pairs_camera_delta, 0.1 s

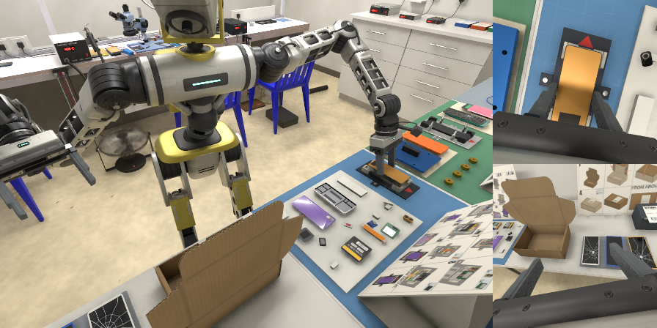R -351 56 507, 65 75 -11, -62 44 -65, 110. L 467 11 910, 19 90 39, -80 37 -47, 56. Base. Camera 609, 0 -79 -62

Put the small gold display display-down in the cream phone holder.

R: position x=+0 y=+0 z=+0 | L: position x=-3 y=+3 z=+1 rotation rx=-0.2 ry=+0.1 rz=+0.7 grip=-7 | base forward=+0 left=+0 turn_left=+0.0
